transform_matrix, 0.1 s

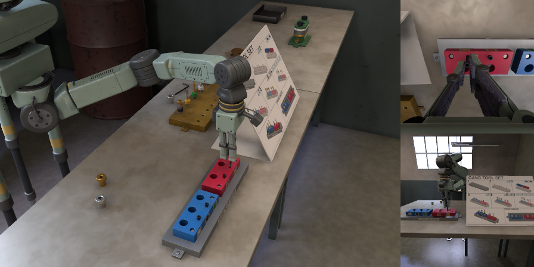R 826 74 98, 0 0 -100, -1 -100 0, 8. Base. Camera 1118 -765 767, -34 75 -56, 91 41 -1
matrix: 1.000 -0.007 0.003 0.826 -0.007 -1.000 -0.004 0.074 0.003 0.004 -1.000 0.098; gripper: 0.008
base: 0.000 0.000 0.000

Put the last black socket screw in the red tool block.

matrix: 1.000 -0.006 0.003 0.826 -0.006 -1.000 -0.003 0.074 0.003 0.003 -1.000 0.093; gripper: 0.000
